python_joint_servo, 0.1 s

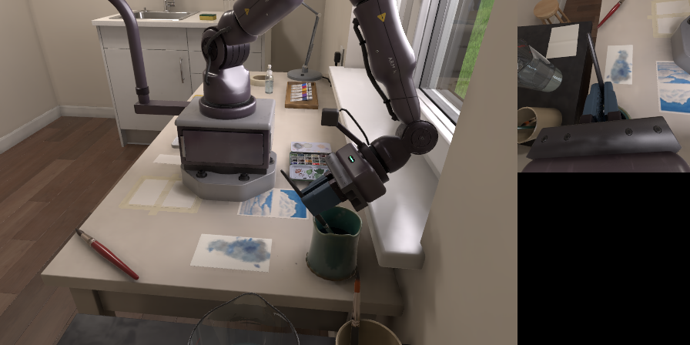R joints -52 50 0 100 -40 76 -24, 291 187 137, 17 -80 -58, -98 -21 0, 7. Camera 760 147 459, -86 -9 -50, -10 99 0
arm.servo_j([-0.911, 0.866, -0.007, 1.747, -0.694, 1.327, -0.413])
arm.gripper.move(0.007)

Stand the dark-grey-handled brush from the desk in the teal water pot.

arm.gripper.move(0.000)
